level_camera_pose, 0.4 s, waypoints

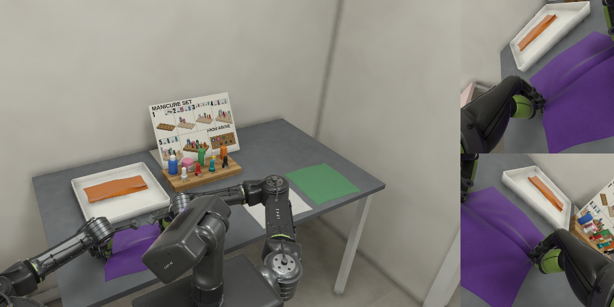R -184 937 985, 0 100 0, -57 0 82, 0, tips 15 40 124, 25 48 125, 4 51 126, -13 47 122, -28 49 109. L -368 937 883, -1 100 0, 45 0 -90, 0, tips 17 -40 125, 25 -51 126, 4 -49 126, -13 -47 122, -28 -49 109. Base. Camera 967, 2 51 86, 100 -5 0
R454734496500600500443500582000t500500500i500500500m500500500r500500500l500500500 L408734471499600500545500410000t500500500i500500500m500500500r500500500l500500500 B500500500

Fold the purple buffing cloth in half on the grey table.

R454725496501600499443502582000t502521492i495489495m500494497l500501500 L408724470500600501544501410000t501476490i495514494m500506497
